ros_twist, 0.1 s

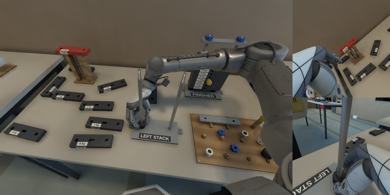R 417 -49 36, -48 -9 -87, -21 98 1, 25, tips 15 30 134, 26 71 135, 7 71 135, -11 47 60. L 533 421 373, 0 0 -100, -91 42 0, 104, tips 9 10 133, 25 -112 135, 6 -113 135, -11 -113 131. Base. Head -11 47. Camera 133 -14 501, 67 -13 -73, -19 -98 0

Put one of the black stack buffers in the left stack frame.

right_twist: {linear: {x: 0.000, y: 0.000, z: 0.000}, angular: {x: 0.00, y: 0.00, z: 0.00}}
right_gripper: {position: 0.010}
right_thumb: {thumb_x: 0.000, thumb_y: 0.000, thumb_z: 0.000}
right_index: {index_x: 0.000, index_y: 0.000, index_z: 0.000}
right_middle: {middle_x: 0.000, middle_y: 0.000, middle_z: 0.000}
right_ring: {ring_x: 0.000, ring_y: 0.000, ring_z: 0.000}
left_twist: {linear: {x: 0.000, y: 0.000, z: 0.000}, angular: {x: 0.00, y: 0.00, z: 0.00}}
left_gripper: {position: 0.104}
left_thumb: {thumb_x: 0.000, thumb_y: 0.000, thumb_z: 0.000}
left_index: {index_x: 0.000, index_y: 0.000, index_z: 0.000}
left_middle: {middle_x: 0.000, middle_y: 0.000, middle_z: 0.000}
left_ring: {ring_x: 0.000, ring_y: 0.000, ring_z: 0.000}
cmd_vel: {linear: {x: 0.000, y: 0.000}, angular: {z: 0.00}}
head: {pan: 0.00, tilt: 0.00}
